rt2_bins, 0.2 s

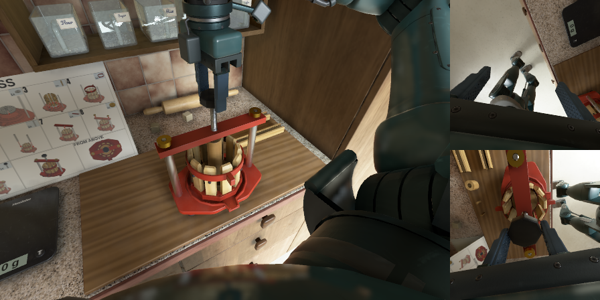R 386 -244 1205, 0 0 -100, -100 8 0, 51. L 283 282 1244, 0 0 -100, 65 -76 0, 110. Base. Head -38 45. Camera 95 -49 1411, 56 -44 -70, -61 -79 0

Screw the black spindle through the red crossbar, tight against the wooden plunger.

0 128 128 128 129 129 45 143 128 128 128 128 128 128 0 128 128 128 128 128
